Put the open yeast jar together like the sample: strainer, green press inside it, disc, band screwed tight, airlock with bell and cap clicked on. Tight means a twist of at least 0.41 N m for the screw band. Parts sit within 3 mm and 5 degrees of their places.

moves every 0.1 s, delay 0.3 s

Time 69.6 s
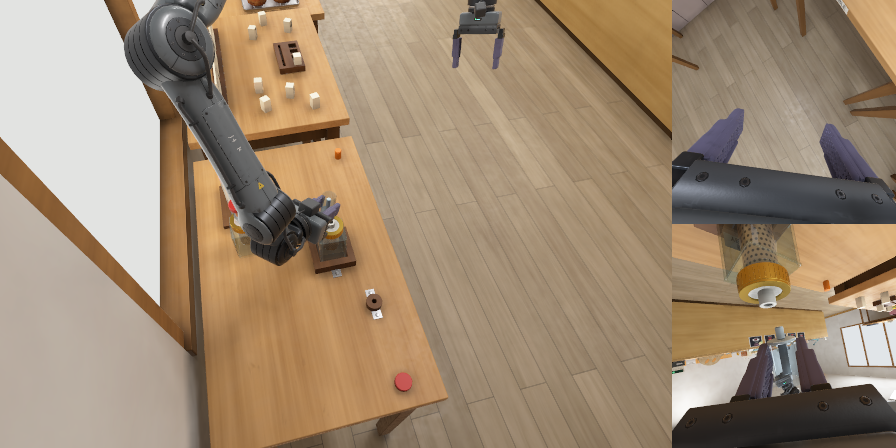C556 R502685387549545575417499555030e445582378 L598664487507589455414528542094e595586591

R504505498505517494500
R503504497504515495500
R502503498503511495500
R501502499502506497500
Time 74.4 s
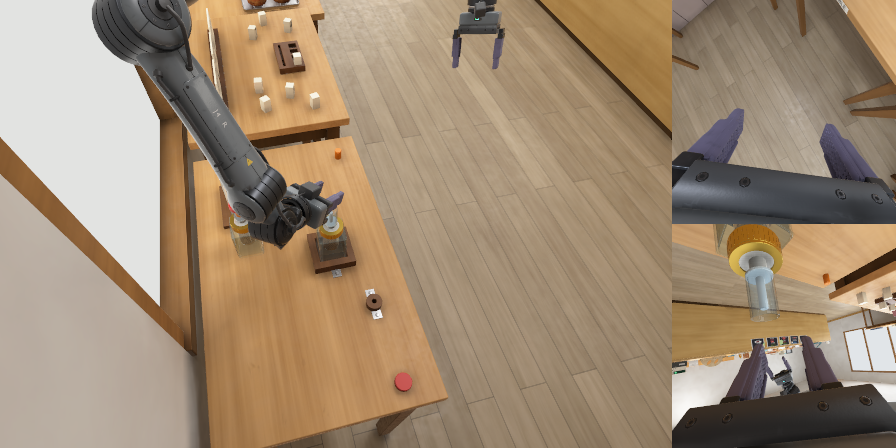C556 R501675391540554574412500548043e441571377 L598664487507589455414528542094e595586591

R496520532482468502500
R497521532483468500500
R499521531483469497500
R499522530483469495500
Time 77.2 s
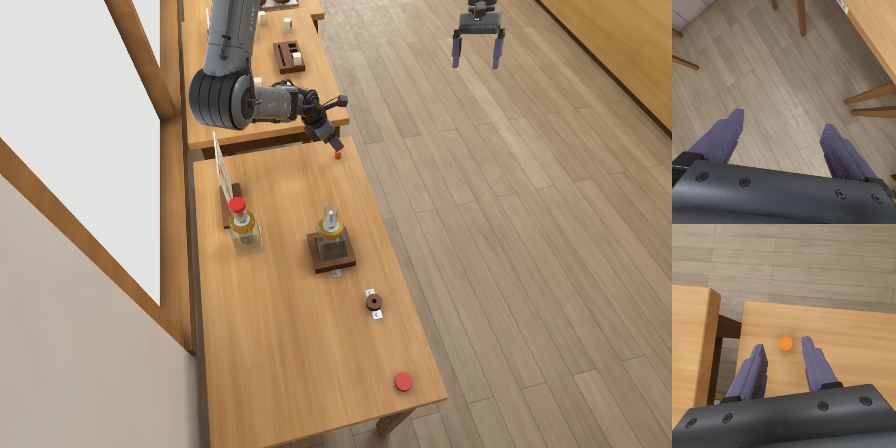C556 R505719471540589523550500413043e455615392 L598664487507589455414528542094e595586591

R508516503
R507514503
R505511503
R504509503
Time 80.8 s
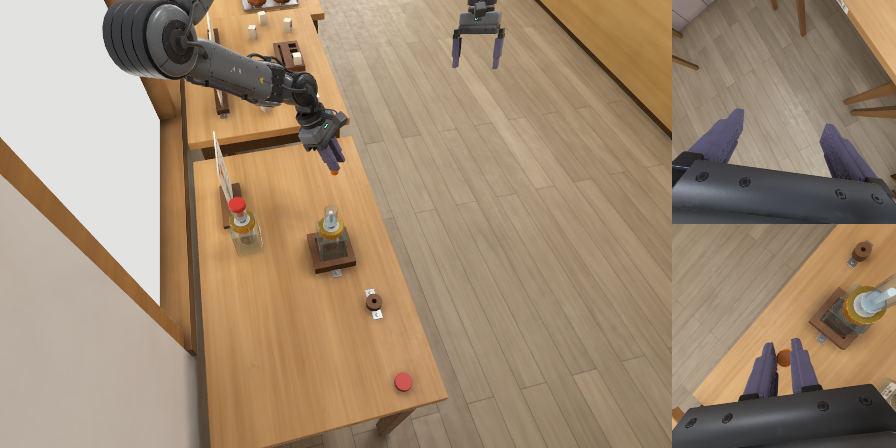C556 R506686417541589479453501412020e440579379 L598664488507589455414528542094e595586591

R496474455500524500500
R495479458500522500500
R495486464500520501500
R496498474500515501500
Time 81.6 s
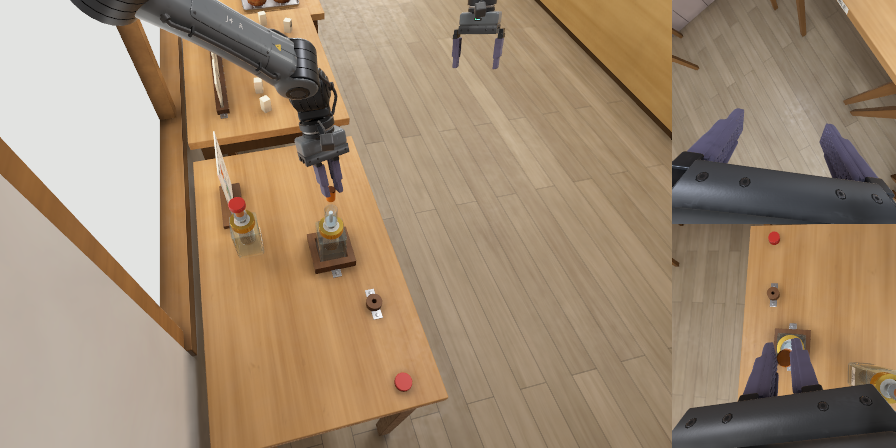C556 R503670383520589458410500457020e436557379 L598664487507589455414528542094e595586591

R500503500
hold
R500500500
hold
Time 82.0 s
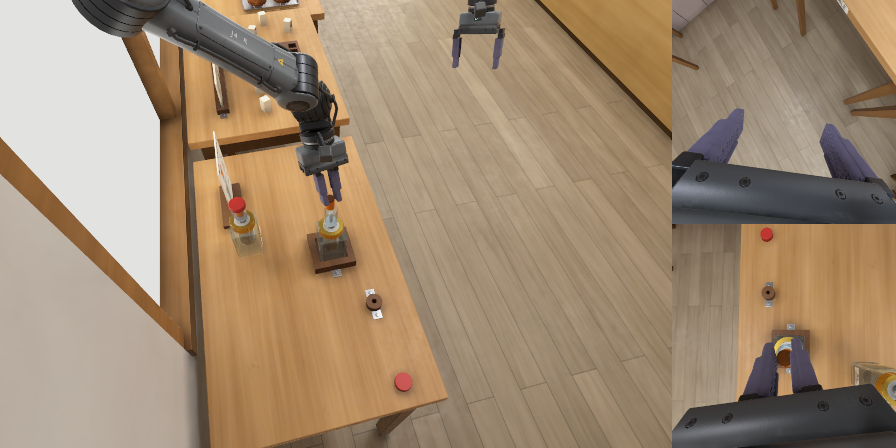C556 R502675382519589459409501459020e438561378 L598664488507589455414528542094e595586591

R501502501
R501505501
R501506501499500501500
R501505500
R501505500
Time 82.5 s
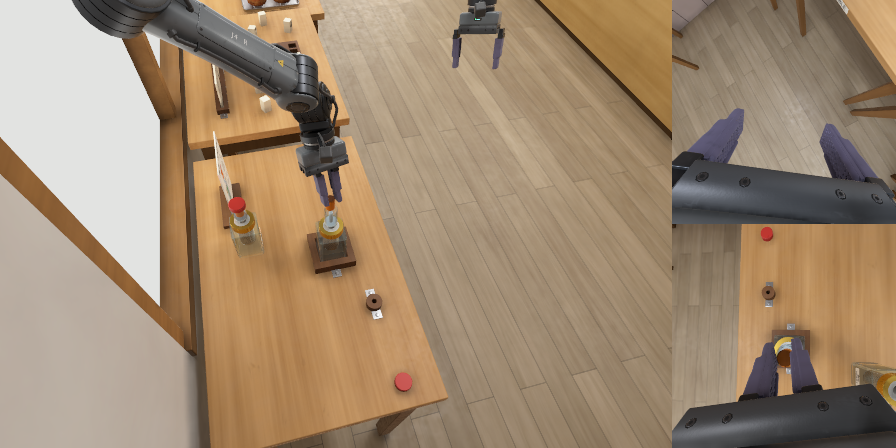C556 R503675382519589459409501459020e438561378 L598664487507589455414528542094e595586591

R500506500
R500506500
R500505500
R500505500
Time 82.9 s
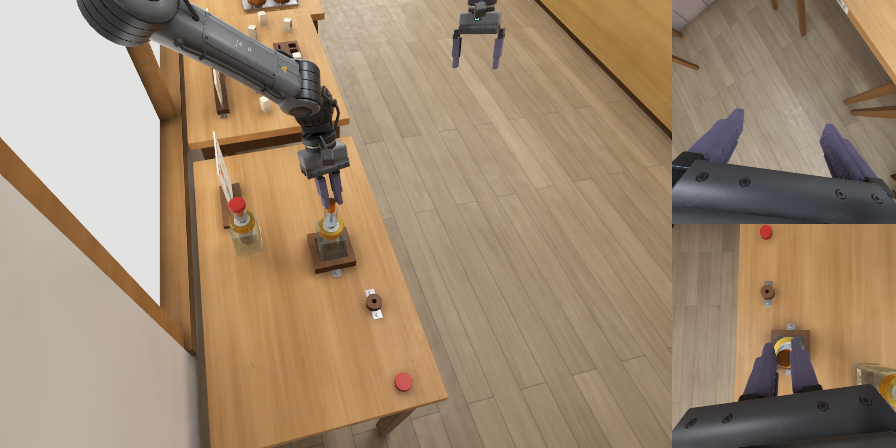C556 R503678382519589458409500459020e439564377 L598664487507589455414528542094e595586591

R500506500
R500506500
R500505500
R500505500
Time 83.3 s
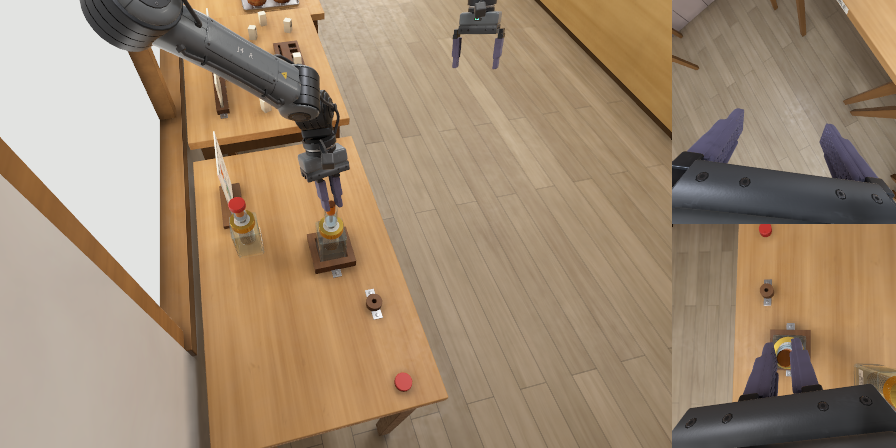C556 R503680382518589458409500459020e440566377 L598664487507589455414528542094e595586591

R500505500
R500504500
hold
hold
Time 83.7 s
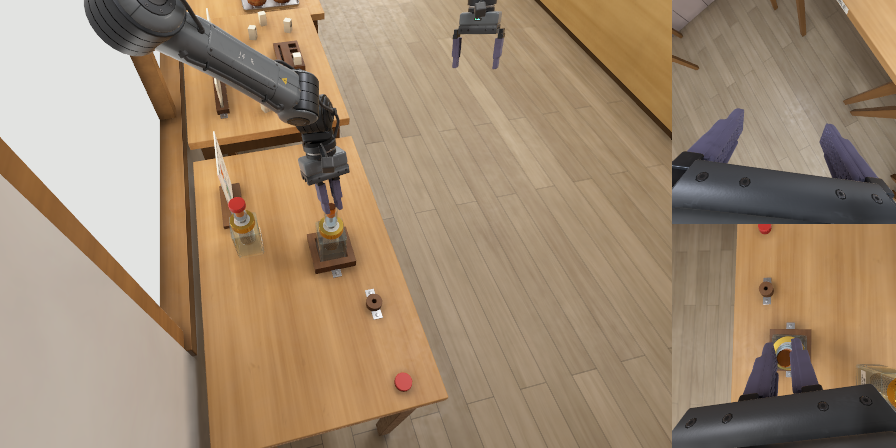C556 R503683382519589458409500459020e440567377 L598664487507589455414528542094e595586591

R500500500500500500518
hold
hold
hold
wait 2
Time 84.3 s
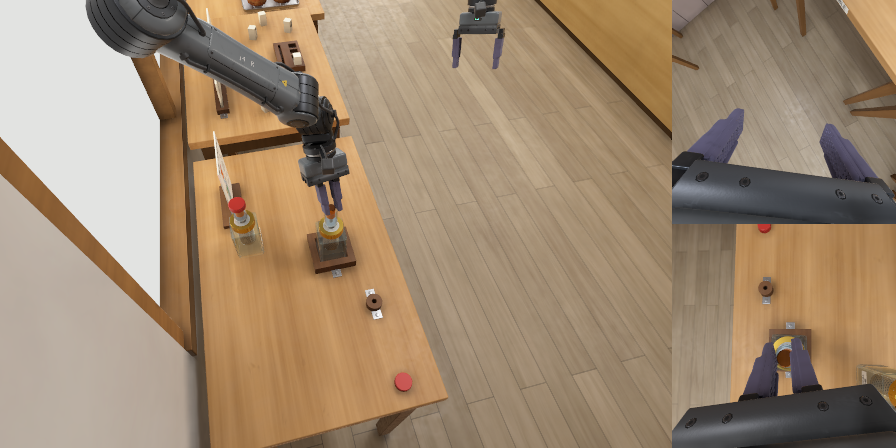C556 R503684382519589458409500459025e440568377 L598664487507589455414528542094e595586591

hold
hold
hold
hold
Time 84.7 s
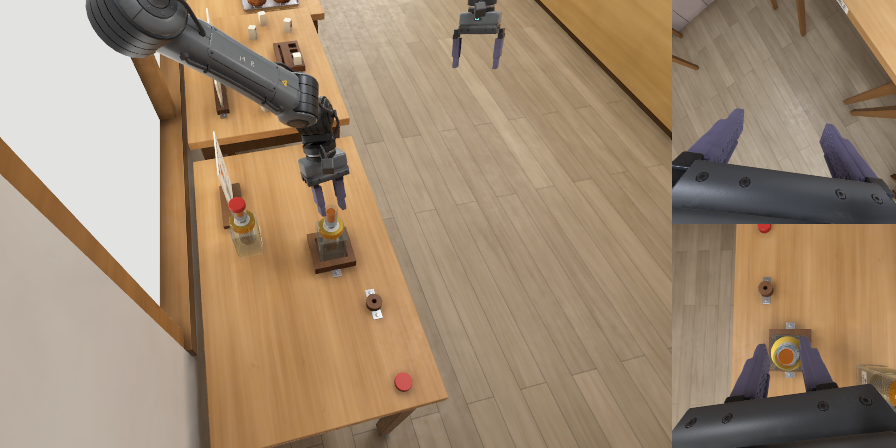C556 R503684382519589458409500459038e440568377 L598664487507589455414528542094e595586591

R501491498
R503483494500500500523
R508481481
R515484470
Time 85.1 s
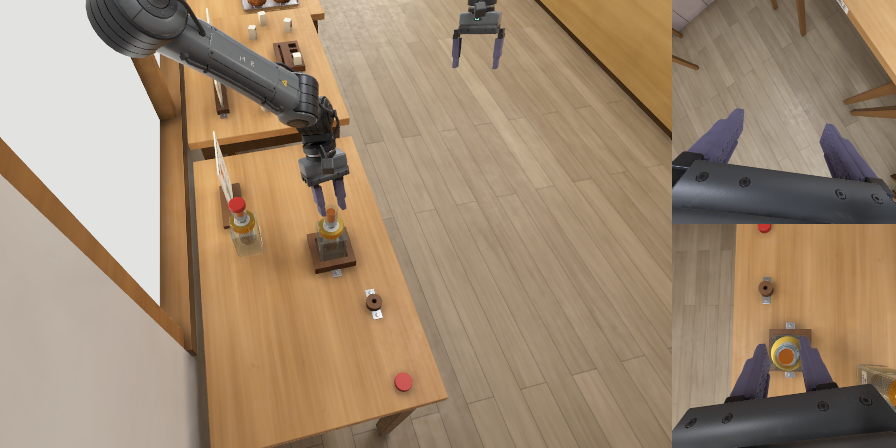C556 R503684382519589458409500459038e440568377 L598664487507589455414528542094e595586591

R519487461
R521488456500500499500
R523489454
R523490453499499500500
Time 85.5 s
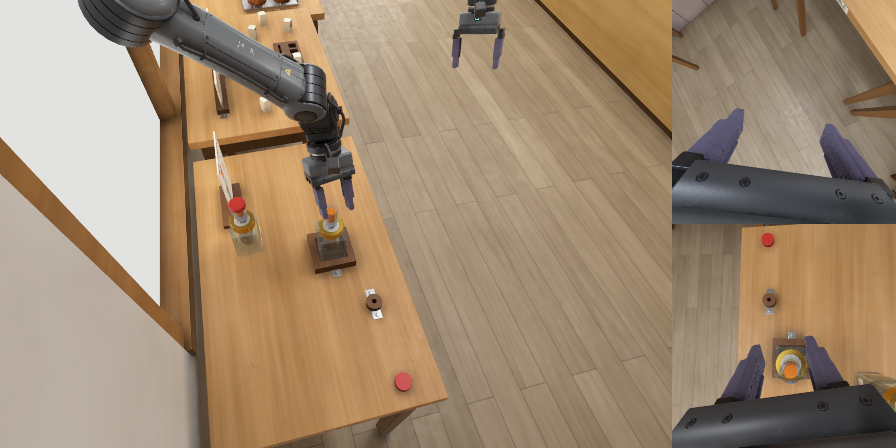C556 R507676374519589458409500459058e439564377 L598664487507589455414528542094e595586591

R523490454
R523490454
R523490453
R522490454499500499500
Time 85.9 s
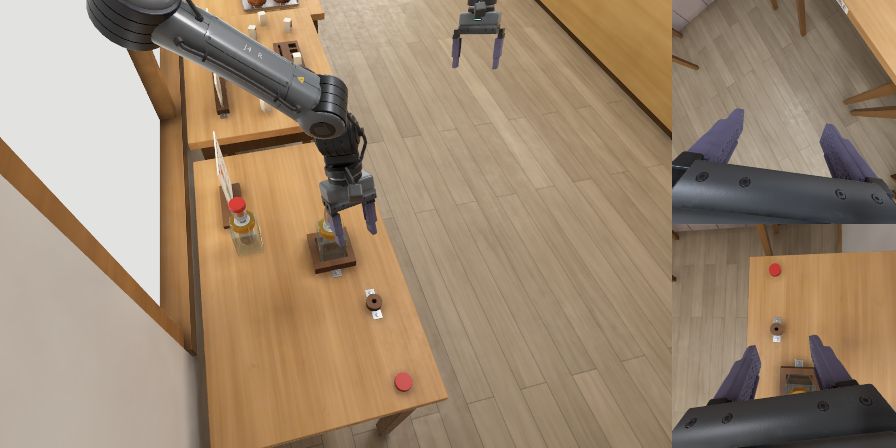C556 R517672354519588458409500458061e441565377 L598664487507589455414528542094e595586591

R523490454e519512496
R523490454
R523489454499499500500
R521491457
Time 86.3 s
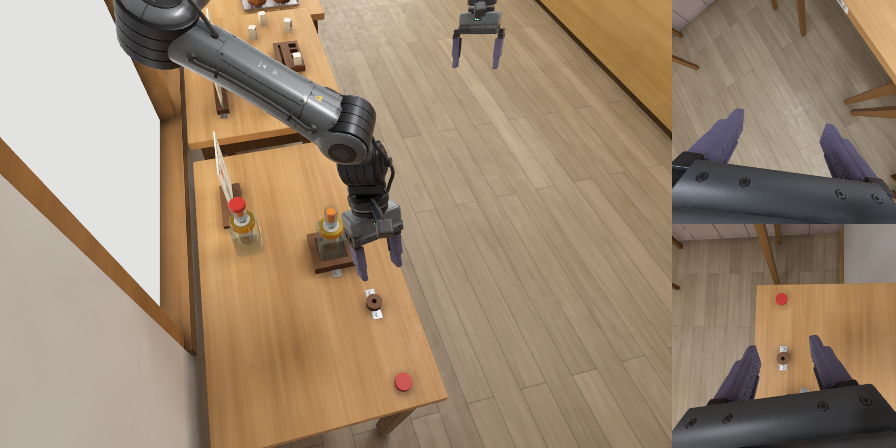C556 R528667331520588457409500458061e449572375 L598664487507589455414528542094e595586591

R519492462
R516493468
R511495477
R507496484
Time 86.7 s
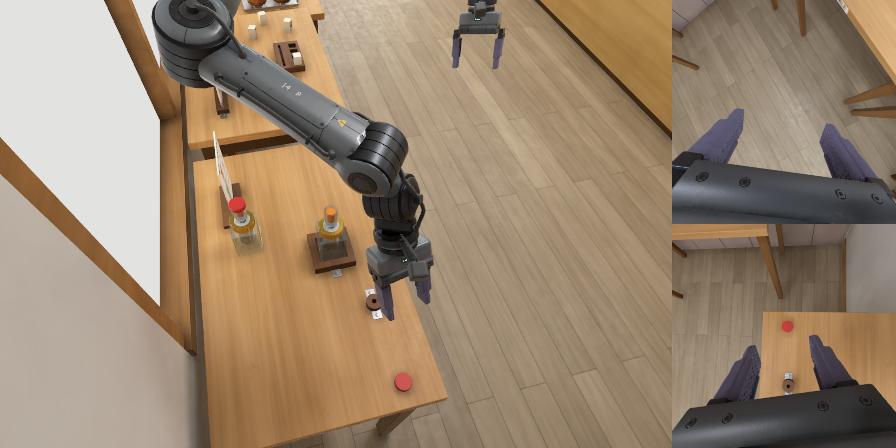C556 R537663314521588457410500457061e459577374 L598664487507589455414528542094e595586591

R503498492
hold
hold
hold
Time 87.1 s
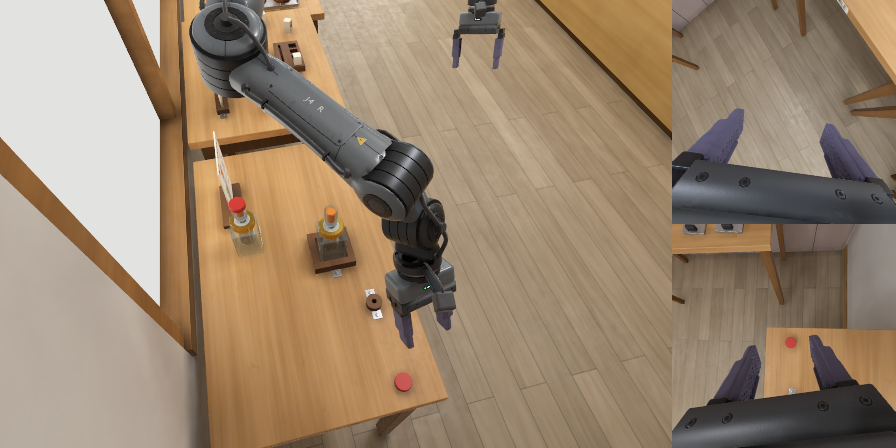C556 R542661303521588457410500457061e469580374 L598664487507589455414528542094e595586591

R500503500 L500502500
R500507500e498506500 L500507500e500507500
R500511500e498512500 L500512500e500512500
R500515500e498516500 L499515500e500516500
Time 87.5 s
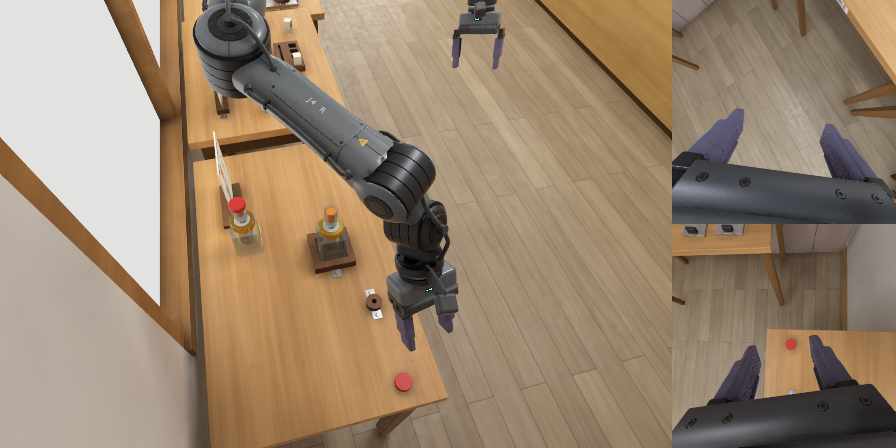C556 R543660302521588457410500457061e469580374 L598664488507589455414528542094e595586591

R500519500e499519500 L500518500e500519500
R500523500e499522500 L500523500e500522500
R500526500e500523500 L500526500e499524500
R500526500e500523501 L500526500e499524500
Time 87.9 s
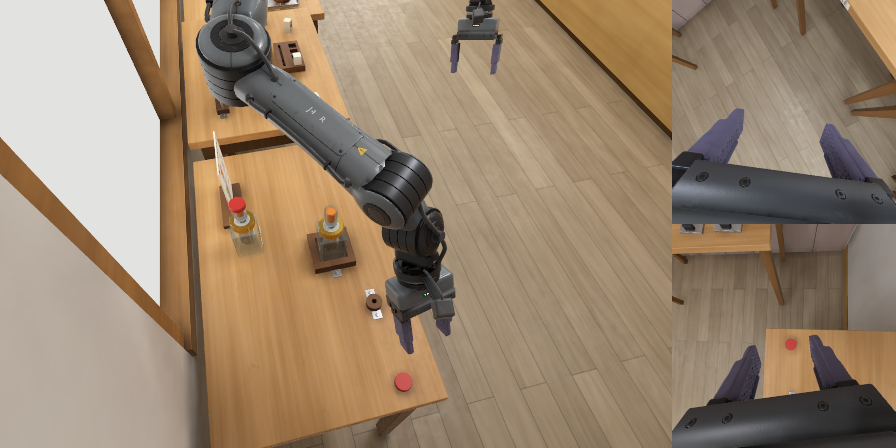C556 R543665302521588457410500457061e469585374 L598669487507589455414528542094e595591591

R500523500e500522500 L500523500e499522500
R500521500e499520500 L500521500e500521500
R501520500e499521500 L500521500e500521500
R500521500e499522500 L500521500e500521500
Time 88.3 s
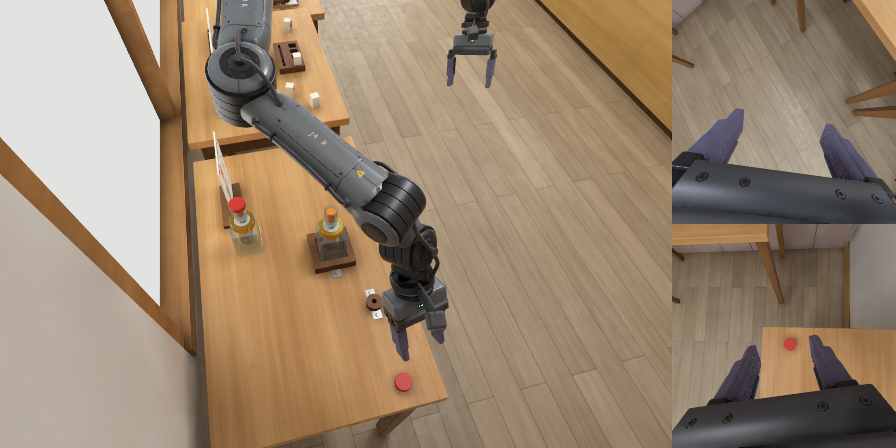C556 R542678302521588457410500457061e470598374 L598681488507589455414528542094e595604591

R500522500e499522500 L500521500e500521500
R500522500e499522500 L500521500e500522500
R500522500e499522500 L500521500e500522500
R500522500e499522500 L500522500e500522500
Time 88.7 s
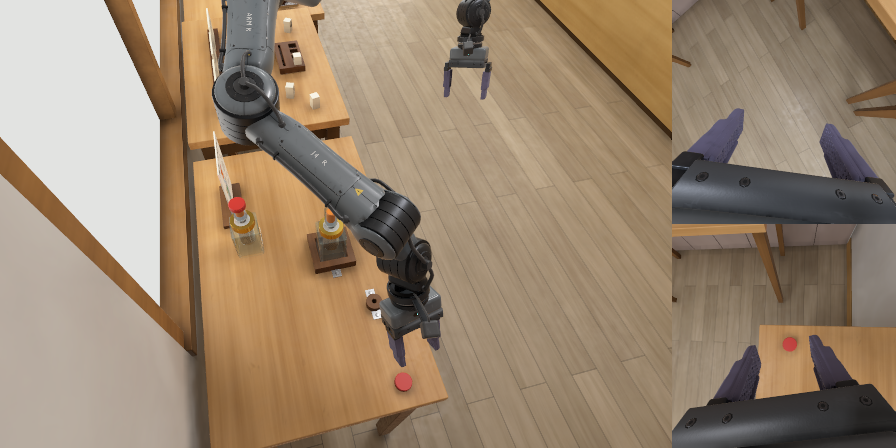C556 R543686302521588457410500457061e470605374 L598690488507589455414528542094e595611591

R500522500e499522500 L500522500e500522500
R500521500e499521500 L500522500e500522500
R500522500e499522500 L500523500e500523500
R500522500e499522500 L500522500e500523500
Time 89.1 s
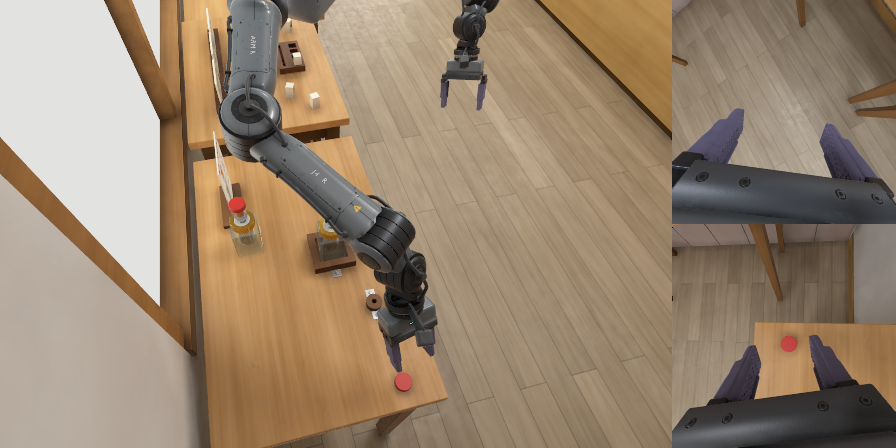C556 R543696302521588457410500457061e470615374 L598699488507589455414528542094e595621591

R500523500e499522500 L500522500e500523500
R500522500e499522500 L500522500e500522500
R500522500e499523500 L500523500e500522500
R500522500e499522500 L500522500e500522500
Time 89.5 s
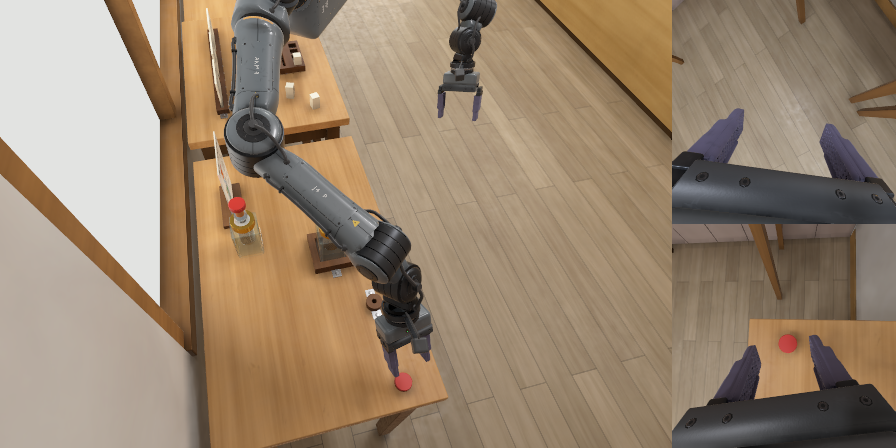C556 R542706302521588457410500457061e470625374 L598709488507589455414528542094e595631591

R500523500e500522500 L500522500e500523500
R501521500e499522500 L500521500e500522500
R500518500e498521500 L500518500e500520500
R500514500e498517500 L500513500e501516500
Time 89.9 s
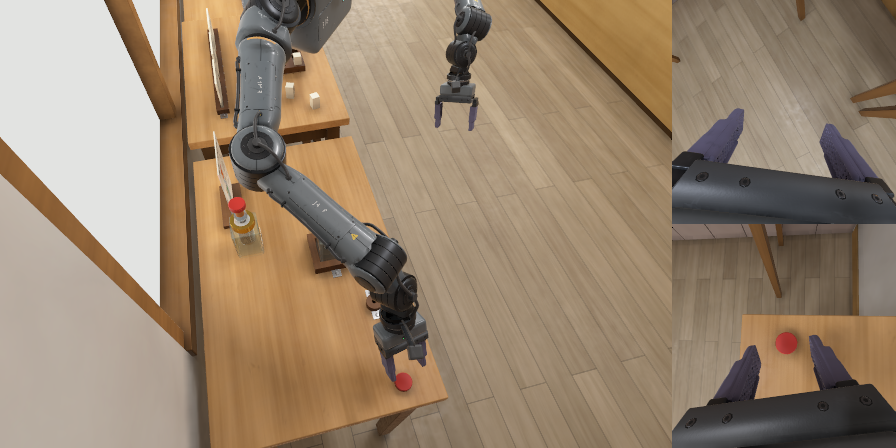C556 R543717302521588457410500457061e470637374 L598720487507589455414528542094e595643591

R500509499e498511500 L500509500e500511500
L500505500
hold
R500501500
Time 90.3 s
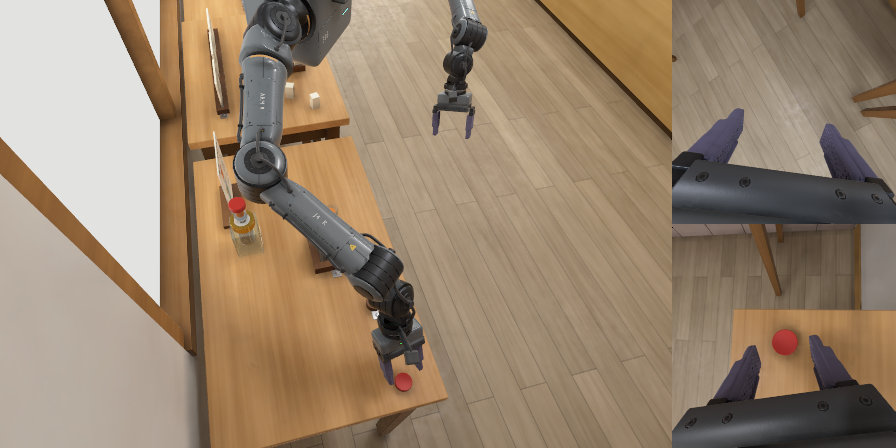C556 R543724303521588457410500457061e469645374 L598728487507589455414528542094e595651591

hold
hold
R502507497
R504514494499499499500
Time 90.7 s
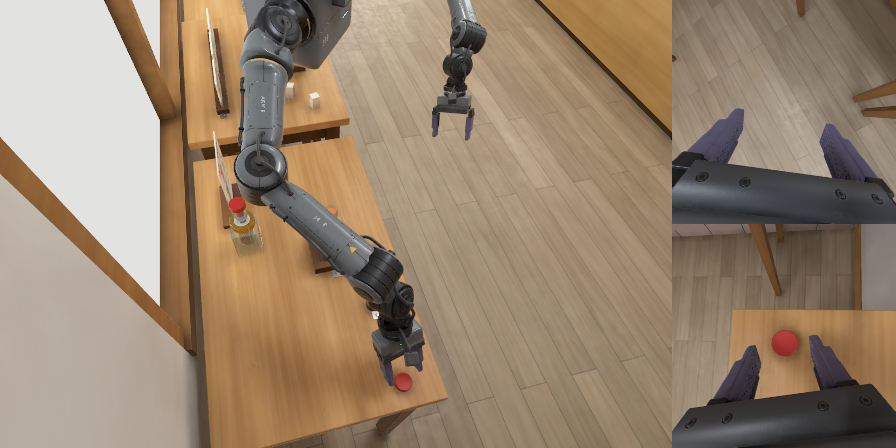C556 R543724302521588457410500457061e469645374 L598728487507589455414528542094e595651591

R505516494
R503515493500500500500
R503512494
R503508495
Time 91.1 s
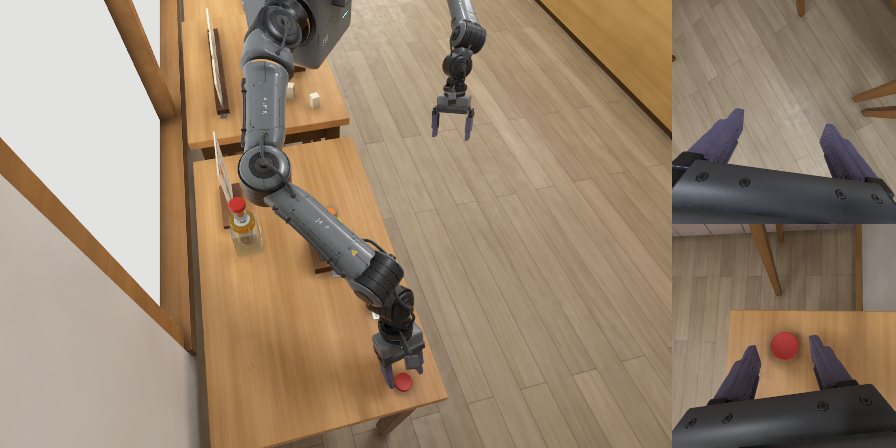C556 R544727301521587456410500457061e471646375 L598728487507589455414528542094e595651591

R501504498
hold
R499501500500500500460
R500501500500500500460
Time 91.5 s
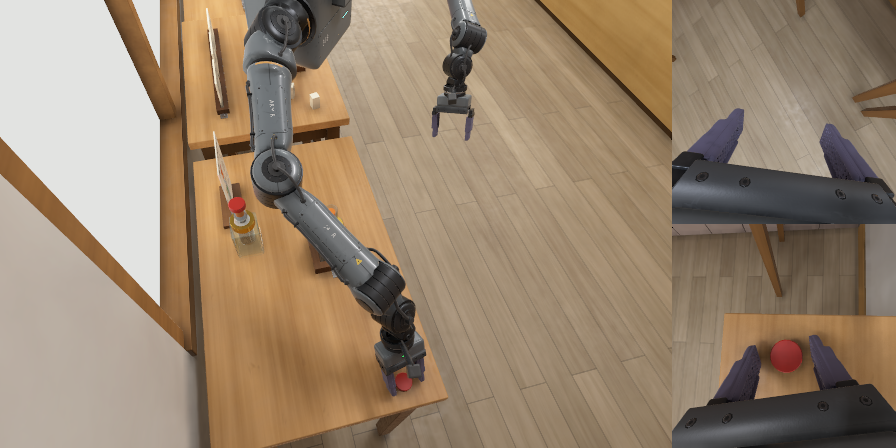C556 R545733298521587456410500457061e476649376 L598728487507589455414528542094e595651591

R500500500500500500460
hold
R500500500500500500460
R500500500500500500460
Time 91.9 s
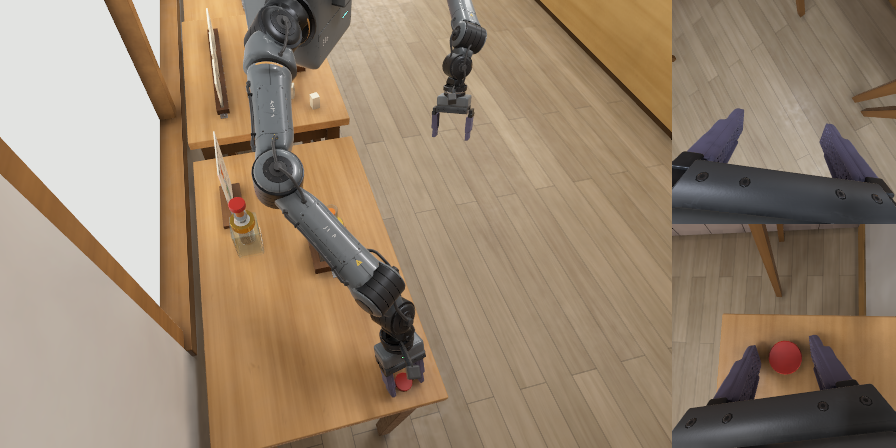C556 R545733298521587456410500457061e476649376 L598728487507589455414528542094e595651591

R500500500500500500490
R500500500500500500490
R500500500500500500490
hold
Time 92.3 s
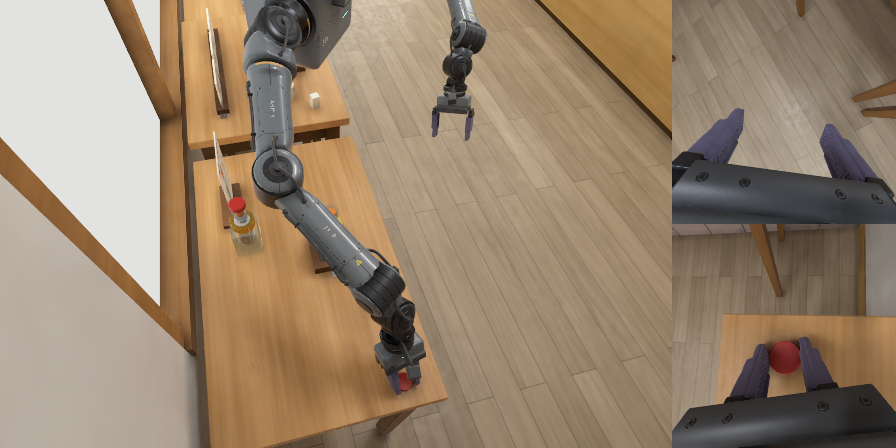C556 R545733298521587456410500457038e476649376 L598728487507589455414528542094e595651591

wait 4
R500499500 L500499500
R500496500e500495500 L500495500e500495500
R500491500e500490500 L501490500e500490500
R500485500e500485500 L501486500e500485500
R500481500e500481500 L500482500e500481500
R500477500e500478500 L500477500e500478500
R500474500e499476499 L500473500e501476500
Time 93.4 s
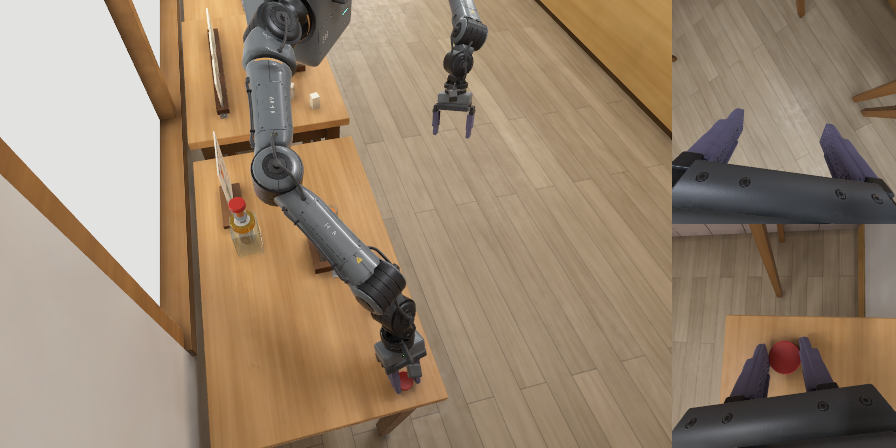C556 R545730298521587456410500457038e476647376 L598725488507589455414528542094e595649591

R500475500e499477499 L500475500e501477500
R500478500e499480500 L500479500e500480500
R500479500e500480500 L500480500e500480500
R500481500e501480500 L500481500e500480500
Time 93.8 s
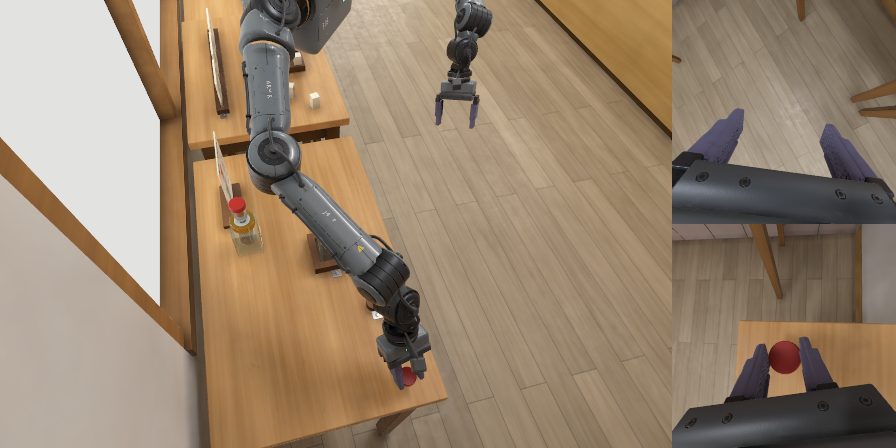C556 R545719299521587456410500457038e476637375 L598714487507589455414528542094e595639592

R501480499e501480500 L500480500e500480500
R501481500e500481500 L500481500e500481500
R500482500e500482500 L500482500e500482500
R499482500e500482500 L500482500e500482500
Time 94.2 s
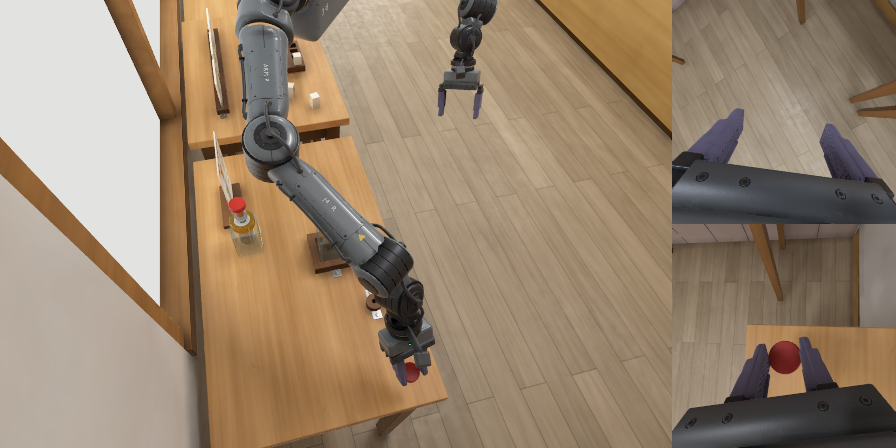C556 R545710298521587456410500457038e476628375 L598705488507589455414528542094e595630592

R500482500e500481500 L500482500e500481500
R500482500e500482500 L500482500e500482500
R500482500e500482500 L500482500e500482500
R500481500e500481500 L500481500e500481500
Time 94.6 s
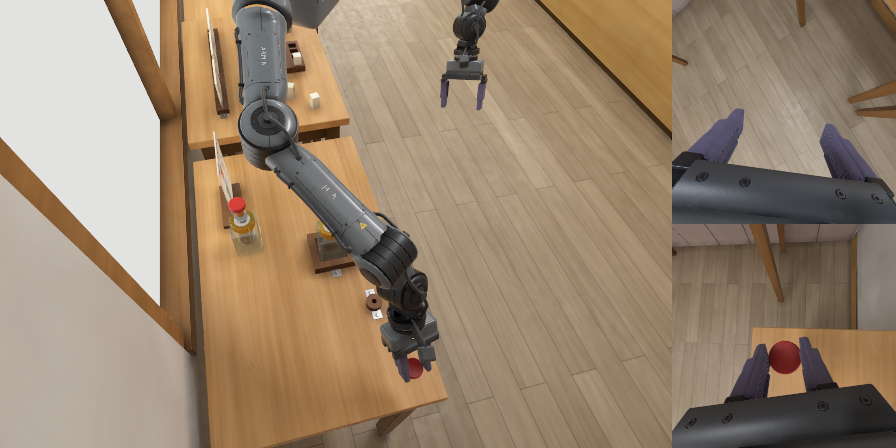C556 R545701298521587456410500457038e476618375 L598696488507589455414528542094e595619592

R500481500e500481500 L500482500e500481500
R500482500e500482500 L500482500e500482500
R500482500e500482500 L500482500e500482500
R500482500e500482500 L500482500e500482500
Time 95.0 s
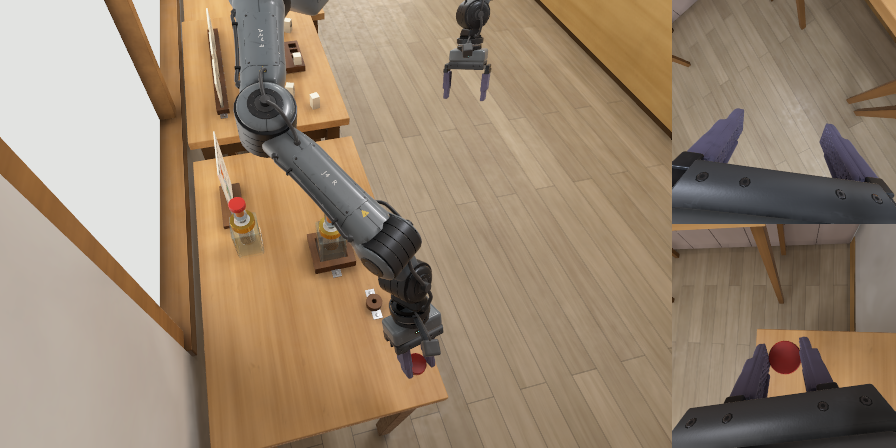C556 R545693298521587456410500457038e476610375 L598688488507589455414528542094e595611592

R500482500e500482500 L500482500e500482500
R500482500e500482500 L500482500e500482500
R500482500e500482500 L500482500e500482500
R500483500e501483500 L500483500e500483500
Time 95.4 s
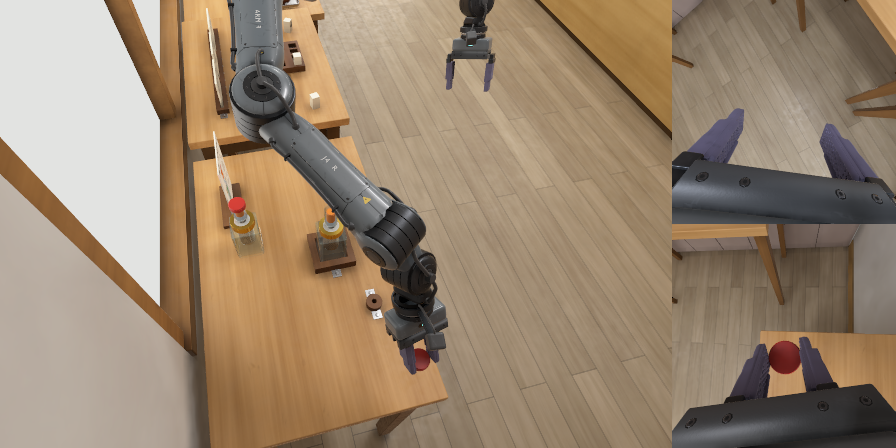C556 R545685298521587456410500457038e476602375 L598680488507589455414528542094e595603592

R500486500e502484501 L500486500e499484500
R500491500e502487501 L500491500e499487499
R500496500 L500496500
hold
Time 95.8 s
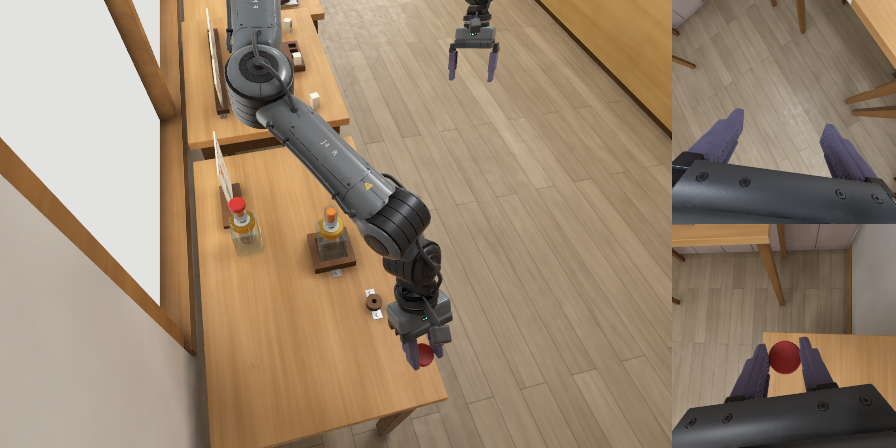C556 R545678298521587456410500457038e476596375 L598673488507589455414528542094e595597592

hold
hold
hold
R495500510
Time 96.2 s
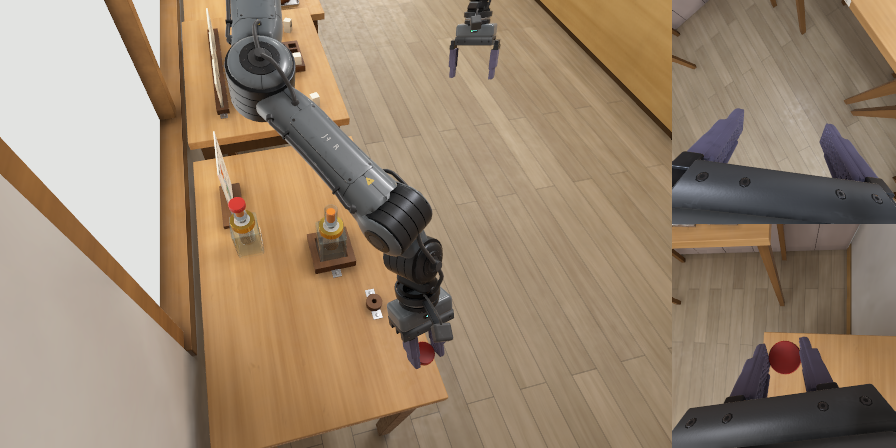C556 R545677299521587456410500457038e476593376 L598672488507589455414528542094e595594591

R489500522
R482501534
R479501542
R477500546
